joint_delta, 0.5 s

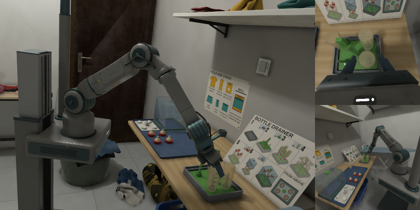R joints 16 45 -12 91 -114 -39 -100, 689 -171 118, 51 27 -82, 44 -90 -2, 66. Torso joints 512. Base. Camera 421 -1071 625, 0 96 -29, 99 4 12

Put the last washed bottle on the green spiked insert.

R483380470590459475529500 B500500500
